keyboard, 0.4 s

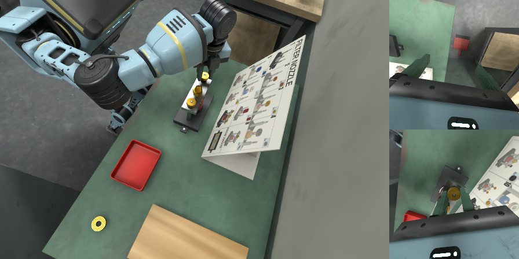R 87 510 450, 0 100 0, 95 0 31, 29. L 145 454 743, 0 100 0, 43 0 90, 110. Base. Camera 650, 9 90 43, 99 -10 0

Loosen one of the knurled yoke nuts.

R> s1 q47 x8
